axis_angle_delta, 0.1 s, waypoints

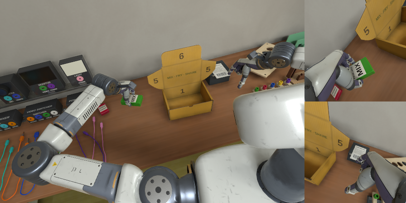R 590 -134 135, -5 37 -93, 99 16 1, 59, tips 15 -3 125, 15 97 126, 6 44 74, -10 41 66, -22 40 59. L 539 365 123, -1 -8 -100, -98 22 -1, 32, tips 15 -14 124, 15 -77 125, 6 -45 63, -10 -42 56, -22 -41 51. Base. Camera -57 184 736, 68 10 -73, -1 -99 -14

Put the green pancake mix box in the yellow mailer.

right position: 0.1 0.0 0.0; rotation: -0.99 -0.04 -0.11 0.3; gripper: 5.8; thumb: 0.0 0.1 0.0; index: 0.0 0.0 0.0; middle: 0.0 0.0 0.0; ring: 0.0 0.0 0.0; little: 0.1 0.0 -0.1
left position: -1.6 -2.3 0.5; rotation: -0.09 0.09 0.99 3.8; gripper: 1.7; thumb: 0.0 -1.4 -0.2; index: 0.1 1.4 -0.2; middle: 0.0 0.0 0.0; ring: 0.0 0.0 0.0; little: 0.1 0.1 0.0
base: 0.0 0.0 0.0
